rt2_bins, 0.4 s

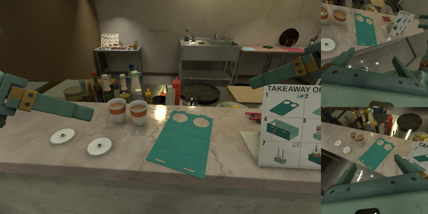R 343 -314 372, 74 18 -65, 26 -97 2, 110. L 380 78 329, 25 -75 -61, -77 -54 34, 110. Base. Head -14 33. Camera 123 -20 481, 82 -21 -54, -25 -97 0

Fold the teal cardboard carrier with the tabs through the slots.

0 127 128 128 128 128 128 0 127 128 128 128 128 128 0 147 112 94 128 128
